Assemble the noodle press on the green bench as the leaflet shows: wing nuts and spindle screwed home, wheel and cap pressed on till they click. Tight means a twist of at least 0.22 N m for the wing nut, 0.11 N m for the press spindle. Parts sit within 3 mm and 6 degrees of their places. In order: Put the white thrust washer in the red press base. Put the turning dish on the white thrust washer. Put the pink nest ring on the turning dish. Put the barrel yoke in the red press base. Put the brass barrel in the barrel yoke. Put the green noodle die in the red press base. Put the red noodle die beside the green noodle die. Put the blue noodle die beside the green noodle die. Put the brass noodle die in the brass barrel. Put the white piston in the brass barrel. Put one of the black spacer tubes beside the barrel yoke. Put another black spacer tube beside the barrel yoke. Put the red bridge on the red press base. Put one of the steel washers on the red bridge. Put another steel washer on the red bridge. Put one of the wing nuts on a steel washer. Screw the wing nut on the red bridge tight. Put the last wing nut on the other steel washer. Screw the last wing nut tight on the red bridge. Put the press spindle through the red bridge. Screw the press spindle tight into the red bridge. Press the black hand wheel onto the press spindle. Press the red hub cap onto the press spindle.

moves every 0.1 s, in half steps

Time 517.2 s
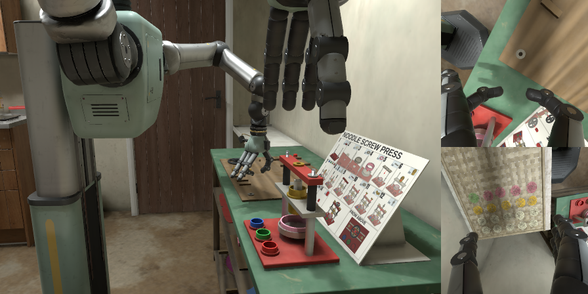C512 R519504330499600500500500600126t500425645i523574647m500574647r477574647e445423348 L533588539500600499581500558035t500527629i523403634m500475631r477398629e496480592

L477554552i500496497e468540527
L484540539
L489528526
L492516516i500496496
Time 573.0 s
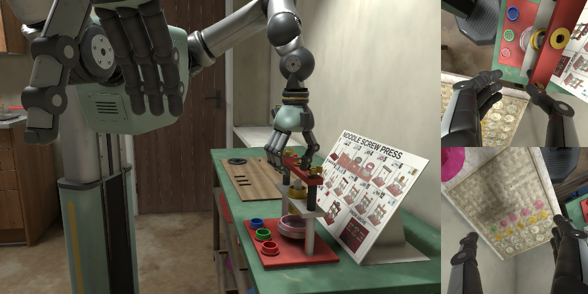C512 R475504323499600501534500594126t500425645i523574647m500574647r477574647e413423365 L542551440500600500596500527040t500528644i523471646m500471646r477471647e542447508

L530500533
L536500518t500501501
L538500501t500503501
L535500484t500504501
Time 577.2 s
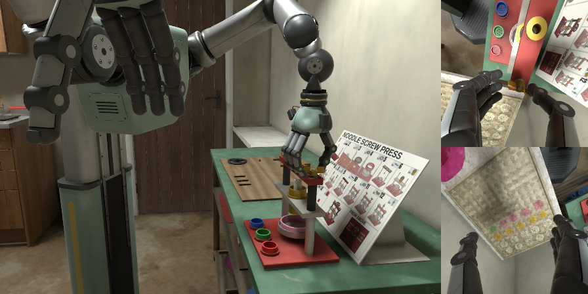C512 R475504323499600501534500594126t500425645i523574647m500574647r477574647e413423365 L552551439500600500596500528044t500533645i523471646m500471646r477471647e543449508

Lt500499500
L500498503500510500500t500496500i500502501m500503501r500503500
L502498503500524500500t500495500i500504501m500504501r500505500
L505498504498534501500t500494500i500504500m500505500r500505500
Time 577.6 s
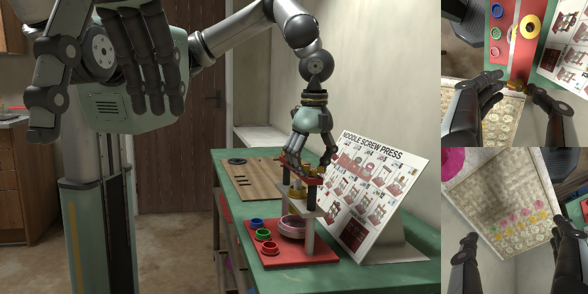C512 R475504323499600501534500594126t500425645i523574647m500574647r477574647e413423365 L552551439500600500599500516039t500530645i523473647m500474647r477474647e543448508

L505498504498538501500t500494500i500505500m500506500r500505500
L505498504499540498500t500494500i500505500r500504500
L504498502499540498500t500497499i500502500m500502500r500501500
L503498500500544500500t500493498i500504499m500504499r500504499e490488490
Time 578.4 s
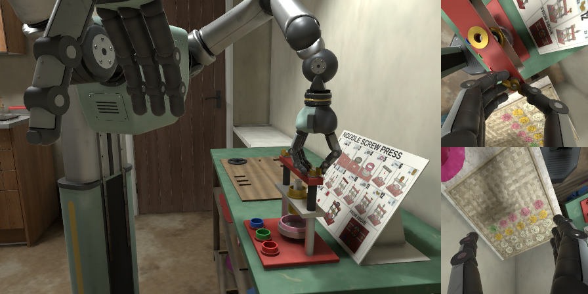C512 R476504323499600501534500594126t500425645i523574647m500574647r477574647e413423365 L554552439500600500585500448021t500520644i523482645m500481646r477483646e539444506

L496498505500564500500t500504502m500497501e484484489
L498498504500564500500m500499500
L497498502500562500500r500499500e492494493
L498498501500560500500e500502497
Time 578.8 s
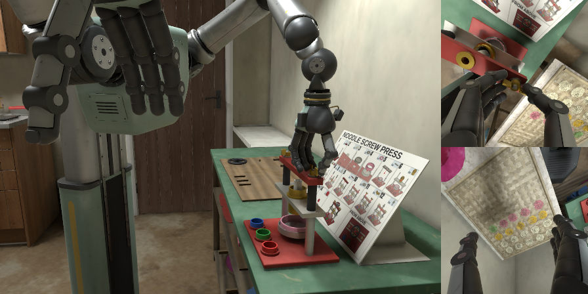C512 R475504323499600501534500594126t500425645i523574647m500574647r477574647e413423365 L554551440501600500546500411027t500523645i523479647m500479647r477480647e537440505

L498500501498556501500
L498500501498552501500e499502496
L497498502500550500500t500501500e503506498
L497498502500550500500
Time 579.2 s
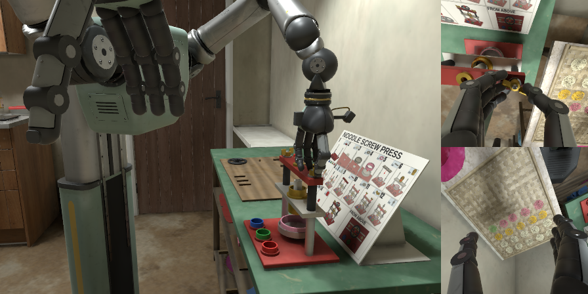C512 R475504323499600501534500594126t500425645i523574647m500574647r477574647e413423365 L554551440500600500509500400028t500523645i523479647m500478647r477479647e537441505

L497500502500550500500
L497500502500552500500e502506496
L497498502500552500500m500501500
L497498502500544500500
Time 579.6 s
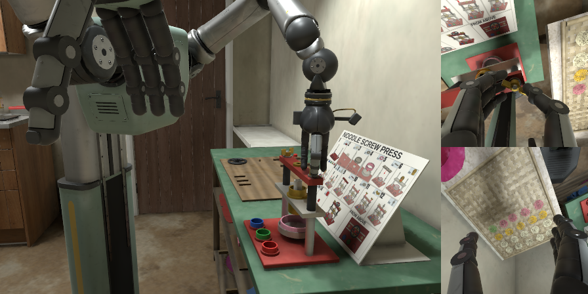C512 R476504323499600501534500594126t500425645i523574647m500574647r477574647e413423365 L554551440500600500471500404028t500523645i523479647m500478647r477479647e537440505

L497498502500530500500m500502500
L497498502500498500500t500500499
hold
Lm500503499
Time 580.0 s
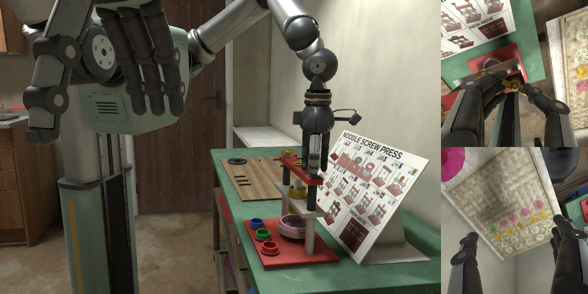C512 R475504323499600501534500594126t500425645i523574647m500574647r477574647e413423365 L554551440500600500469500405028t500523645i523479647m500478647r477479647e536440505

hold
Lt500499500
Lt500501500i500498500m500501499r500498500
L497480502t500505500i500495500m500497499r500495500
L498460504t500510500i500491500m500492499r500491500
L503454520t500510500m500491500
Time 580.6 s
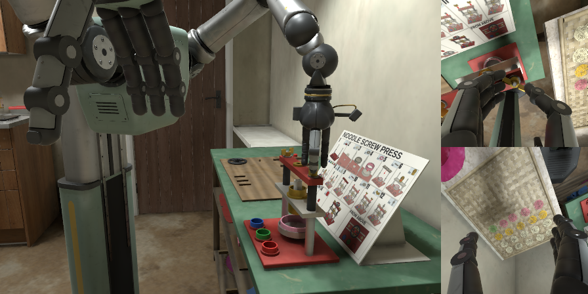C512 R476504323499600501534500594126t500425645i523574647m500574647r477574647e413423365 L554548440500600500469500405035t500528645i523475647m500475646r477475647e535438506

L510460543500498500500t500506500
L517472572498486501500t500501500m500497501e512488566
L526484601498472501500e525502594
L530494613500456500500m500501500e528516604
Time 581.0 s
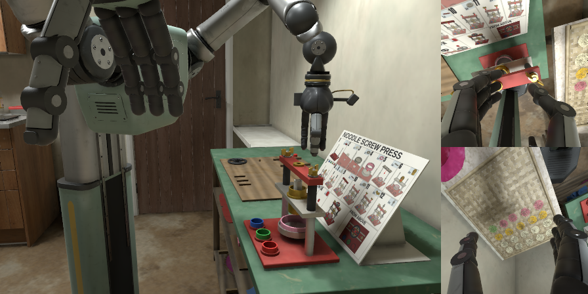C512 R475504323499600501534499594126t500425645i523574647m500574647r477574647e413423365 L558541454500600499480499402046t500533645i523470647m500469647r477470647e537435521

L529500611500438500500e529530601
L525502599501428502500e520530590
L520504587501426502500e510522573
L518506577502426499500e510530567
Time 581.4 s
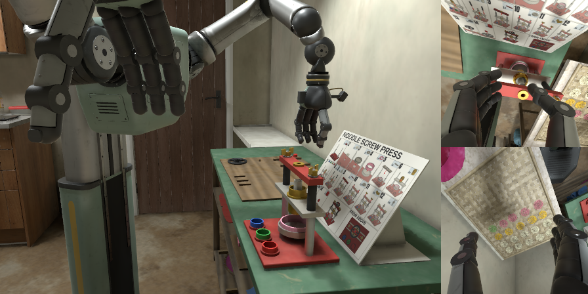C512 R476504323499600501534500594126t500425645i523574647m500574647r477574647e413423365 L564542474500600499524499403045t500532645i523470647m500470647r477470647e541440543

L517506570502428499500e512540566
L516506568501426502500e506534558
L518506567501424502500
L517506562502426499500
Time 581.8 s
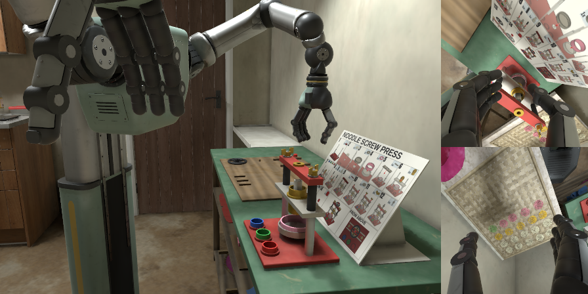C512 R475504323499600501534500594126t500425645i523574647m500574647r477574647e413423365 L568543489500600499572500431045t500532645i523470647m500470647r477470647e542447557

L514506559502426499500
L513506558500424500500e490514540
L513508558500426500500e488506534
L514506555502426499500e490510533
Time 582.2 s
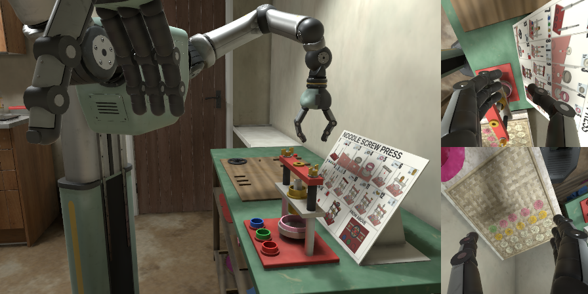C512 R475504323499600501534500594126t500425645i523574647m500574647r477574647e413423365 L572545503500600499599500488045t500532645i523470647m500470647r477470647e540450567

L515506554502424499500e492518533
L515508554500426500500e492520533
L514508555500426500500e491520532
L512508553500426500500e490520530
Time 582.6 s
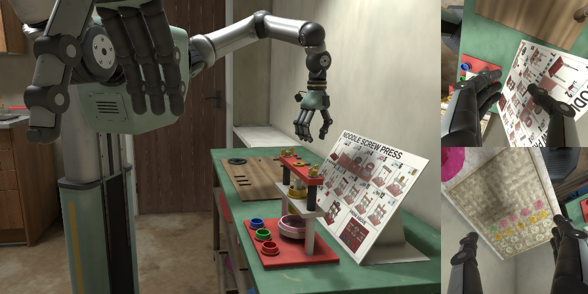C512 R476504323499600501534500594126t500425645i523574647m500574647r477574647e413423365 L576547515500600499589500545045t500532645i523470647m500470647r477470647e537455575

L514508552500426500500
L515508554500426500500
L517510552500426500500
L517510552503426500500
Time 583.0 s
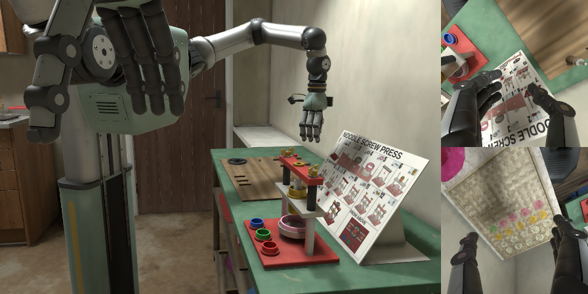C512 R475504323499600501534500594126t500425645i523574647m500574647r477574647e413423365 L580549526500600499551501586045t500532645i523470647m500470647r477470647e535460583

L518512554503426500500e492514519
L516514555500426500500e488514521
L518514554500426500500
L519516556502426499500
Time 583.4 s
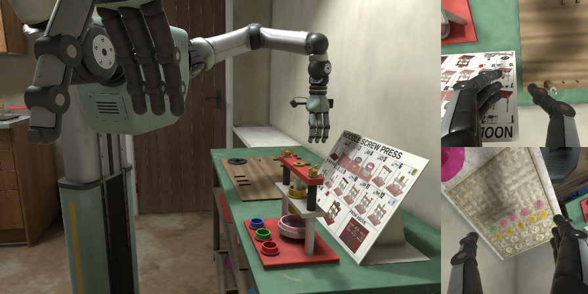C512 R475504323499600501534500594126t500425645i523574647m500574647r477574647e413423365 L584552538500600499497501600045t500532645i523470647m500470647r477470647e532464588

L522518559502424499500
L523522560500426500500
L526526561500426500500e496518511
L531530564502426499500
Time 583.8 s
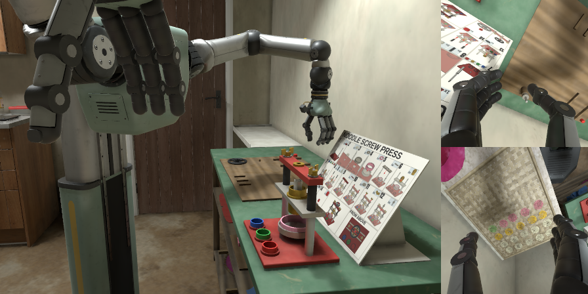C512 R476504323499600501534500594126t500425645i523574647m500574647r477574647e413423365 L590557551500600499443501582045t500532645i523470647m500470647r477470647e531469591

L534536569502426499500
L541546574502430499500
L549554578502436499500
L550558573502452499500
